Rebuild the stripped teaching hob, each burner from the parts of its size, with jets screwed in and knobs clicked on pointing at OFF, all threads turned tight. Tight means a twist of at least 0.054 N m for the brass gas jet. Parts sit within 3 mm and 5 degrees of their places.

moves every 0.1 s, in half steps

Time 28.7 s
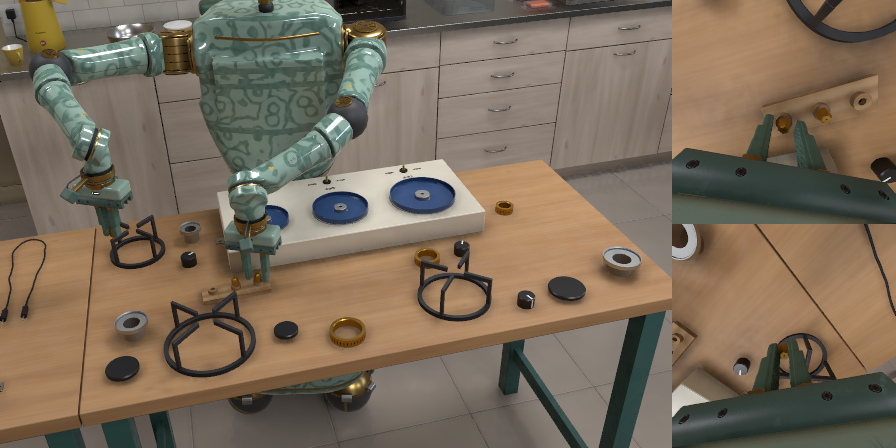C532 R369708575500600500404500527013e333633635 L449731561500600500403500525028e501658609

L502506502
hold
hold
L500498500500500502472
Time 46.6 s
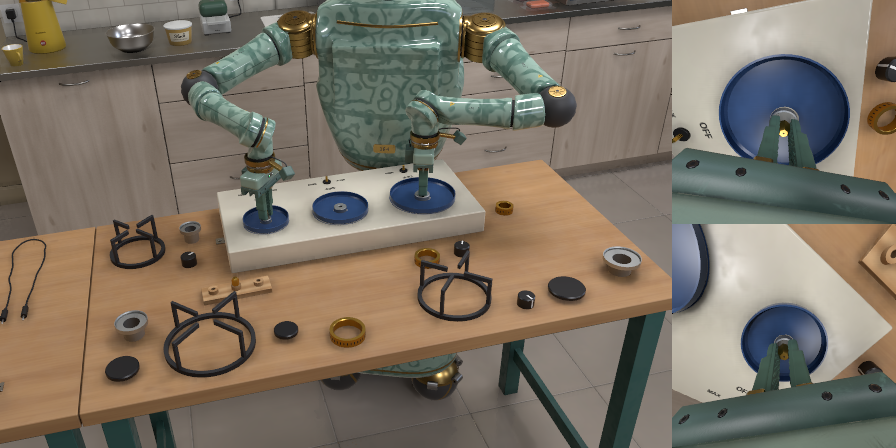C532 R450719607500600500451500413013e410660666 L546719630500600500482500402013e618661621

R500498498500580500500 L500498496500582500500
R500498498500594502500 L500498498498562502500
R500498498500590502500 L500498498498524502511
R500498498498558500500
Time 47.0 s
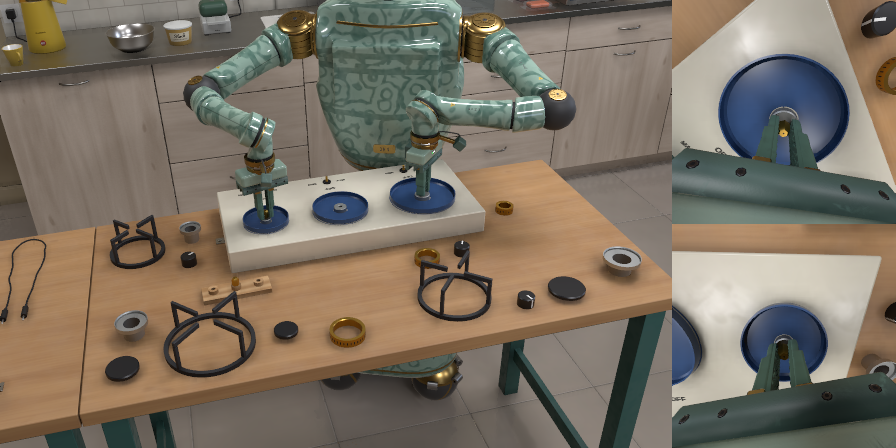C532 R450719607500600501409500460013e410664667 L546719629500600500448500415024e618663621

R502498498498522500500 L500498498500500500500
hold
R502498500500500500511
hold
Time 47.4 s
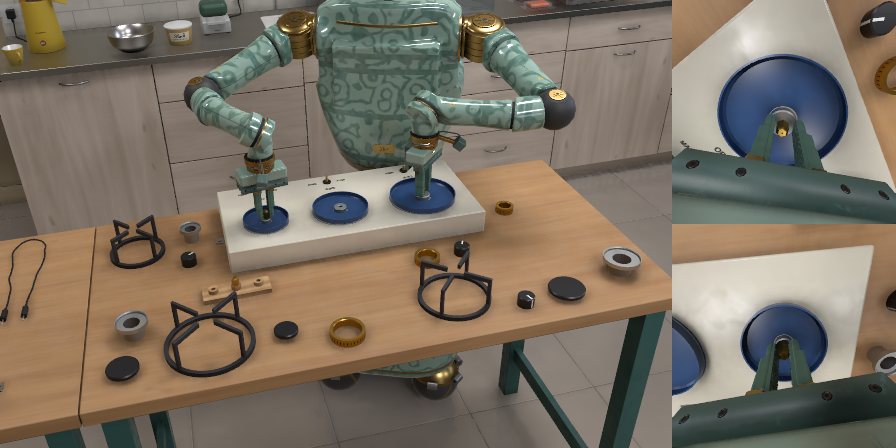C532 R450719607500600501407500464024e410665667 L546719629500600500448500415024e618663621

hold
R500498500
L500500502500492500500
L500500502500456500500
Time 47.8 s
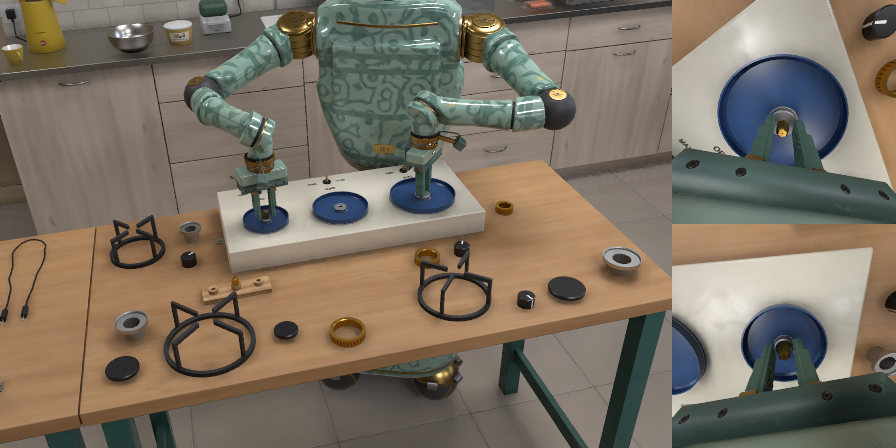C532 R450719606500600501407500464024e411664667 L546719629500600500453500412024e618663621

R500500502500492500500 L500498500500416500500
R500500502500454500500 L500498500500396500500
R500498502500414500500 L500500500500392500500
R500498500500396500500 L500500502500392500500
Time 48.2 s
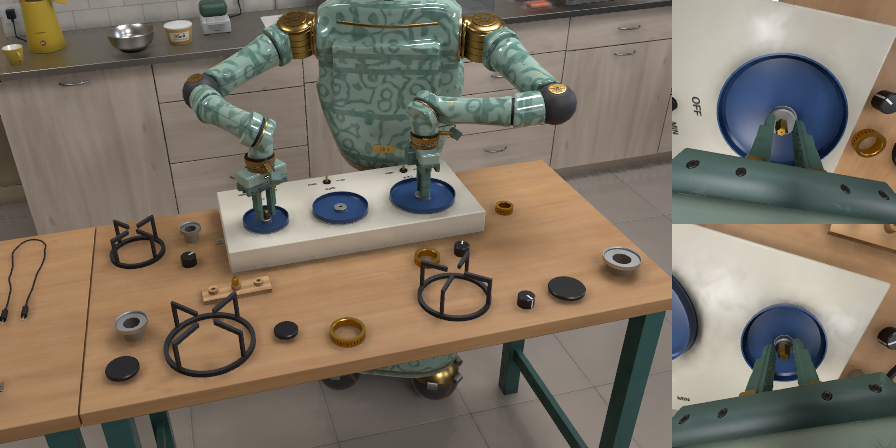C532 R450719607500600500430500428024e410662666 L546719629500600500527500404024e618659620

R500498500500392500500 L500498502500390500500
R500498500500394498500 L500498502500392500500
R500498502500392498500 L500498500500392500500e500488498
R498500502500392500500 L500500500500392500500
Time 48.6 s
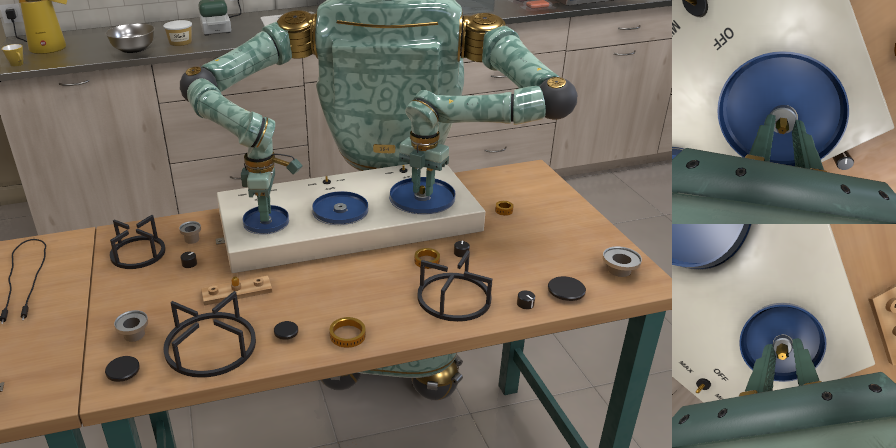C532 R450719607500600500503500400024e409658666 L546719629500600500588500453024e617655619

R500500502500392500500 L500500502500392500500
R500498500500392500500 L500498502500392500500
R500498500500394500500 L500498502500392500500
R500498502500392500500 L500498500500392500500
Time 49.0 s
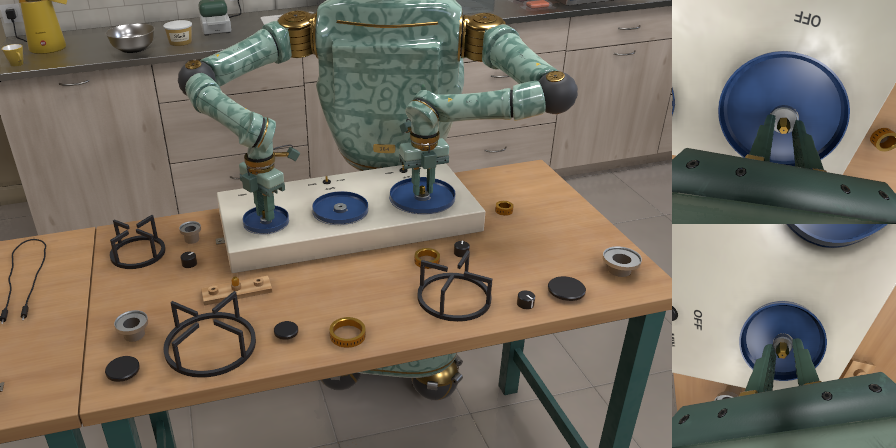C532 R450719606500600500574500433024e409653665 L546719629500600500595500531024e617651618

R500498502500392500500 L500500500500392500500
R500498500500390498500 L500500500500392500500
R500500500502392498500 L500498502500392500500
R500500500502394500500 L500498502500394500500
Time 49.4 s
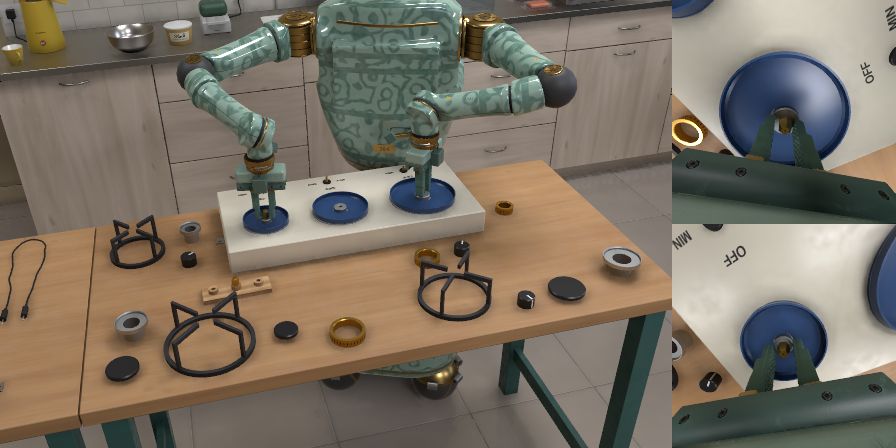C532 R450719606500600500600500508024e409650664 L546719629500600500543500590024e615647618

R500498500500394500500 L500500500500392502500e500492500
R500498502500394500500 L500500500500392500500
R500498502500394500500 L500498502502394500500
R500500502500392498500 L500498502500394500500
